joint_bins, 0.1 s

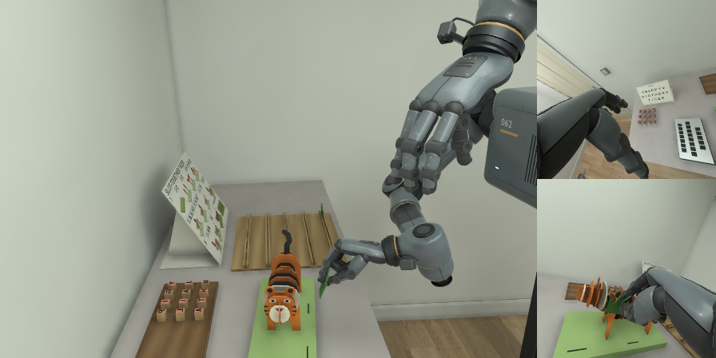R joints 44 13 -73 89 -23 -104 121, 581 30 176, 59 -6 -80, 60 -64 48, 0, tips 19 47 121, 25 61 126, 6 36 73, -13 35 64. L joints 99 96 -66 95 -95 91 -135, 539 334 532, 0 0 -100, -91 -42 0, 96, tips 17 13 122, 29 -106 123, 6 -107 125, -18 -107 121. Torso joints 769. Base. Camera 814 788 701, -13 -93 -34, -99 16 -4

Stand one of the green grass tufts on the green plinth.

130 118 122 105 127 136 140 1 128 128 128 128 128 128 128 128 128 128 128 128 128 128 128 128 128 128 128 255 128 128 128 128 128 128 128 128 128 128 128 128 127 128 128 128
